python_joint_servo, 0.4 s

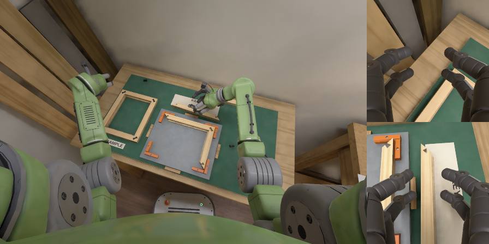R joints -1 -15 68 42 71 -97 47, 555 -28 84, 21 66 -73, 95 -31 0, 39, tips 18 -27 146, 18 27 147, -18 27 147, -18 -27 147. L joints 23 -27 82 45 163 63 -107, 610 425 145, 67 29 -68, 40 -92 0, 44, tips 18 30 146, 18 -30 147, -18 -30 147, -18 30 147. Torso joints 804. Base. Head 3 62. Camera 97 4 751, 47 2 -88, 5 -100 0
right.servo_j([-0.012, -0.262, 1.191, 0.732, 1.239, -1.700, 0.815])
right.gripper.move(0.039)
right.move_thumb(0.018, -0.027, 0.146)
right.move_index(0.018, 0.027, 0.147)
right.move_middle(-0.018, 0.027, 0.147)
right.move_ring(-0.018, -0.027, 0.147)
left.servo_j([0.404, -0.464, 1.433, 0.793, 2.841, 1.098, -1.865])
left.gripper.move(0.044)
left.move_thumb(0.018, 0.030, 0.146)
left.move_index(0.018, -0.030, 0.147)
left.move_middle(-0.018, -0.030, 0.147)
left.move_ring(-0.018, 0.030, 0.147)
torso.move(0.804)
base.move(0.000, 0.000, 0.000)
head.move(0.053, 1.081)

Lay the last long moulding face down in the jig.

right.servo_j([-0.011, -0.236, 1.118, 0.713, 1.218, -1.633, 0.740])
right.gripper.move(0.031)
right.move_thumb(0.018, -0.023, 0.146)
right.move_index(0.018, 0.021, 0.146)
right.move_middle(-0.018, 0.021, 0.146)
right.move_ring(-0.018, -0.021, 0.146)
left.move_thumb(0.018, 0.031, 0.146)
